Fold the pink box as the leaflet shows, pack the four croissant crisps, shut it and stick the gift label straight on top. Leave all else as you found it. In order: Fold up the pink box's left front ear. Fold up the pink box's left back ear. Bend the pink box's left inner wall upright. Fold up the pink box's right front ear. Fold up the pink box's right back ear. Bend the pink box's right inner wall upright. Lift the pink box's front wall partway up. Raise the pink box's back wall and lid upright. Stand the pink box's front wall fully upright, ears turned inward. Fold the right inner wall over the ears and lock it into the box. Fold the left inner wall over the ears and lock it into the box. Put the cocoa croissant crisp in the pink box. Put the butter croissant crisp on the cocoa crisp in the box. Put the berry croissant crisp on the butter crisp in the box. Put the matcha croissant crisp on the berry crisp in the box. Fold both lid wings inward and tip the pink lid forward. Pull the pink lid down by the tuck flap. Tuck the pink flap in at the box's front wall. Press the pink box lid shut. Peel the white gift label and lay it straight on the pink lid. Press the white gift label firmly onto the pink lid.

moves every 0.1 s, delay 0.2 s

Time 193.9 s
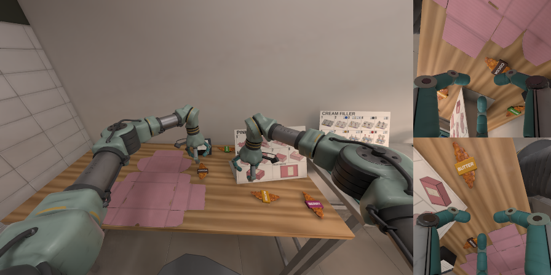C532 R541614356500600500414500450045t500469633i526515632m474515632e574548293 L487616384514599492415516551046t500531632i527484633m473484633e429557338

hold
hold
B502503506
B505509519
B509517535
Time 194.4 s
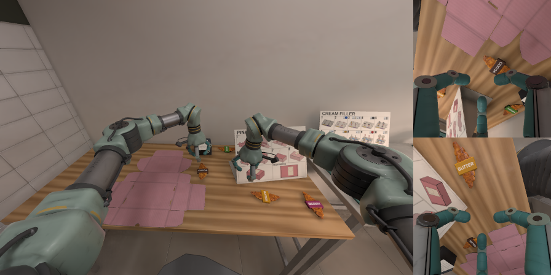C532 R541614356500600500414500450045t500469633i526515632m474515632e574548293 L488615385512599493414514549046t500531632i527484633m473484633e431556338

L497501501500499500500 B513525550
B516531562
B518536571
B518538576
